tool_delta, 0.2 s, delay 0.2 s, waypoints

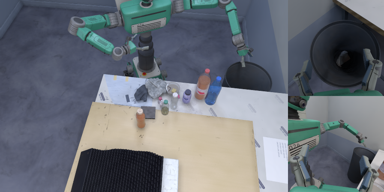R -42 1218 1239, 79 7 61, 60 10 -79, 116. L 799 1490 1261, 50 76 -41, -63 0 -78, 116. Base. Camera 2366, -2 84 54, 100 3 0

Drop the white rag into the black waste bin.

R500500500500500500500 L502499444500515499500 B500500500
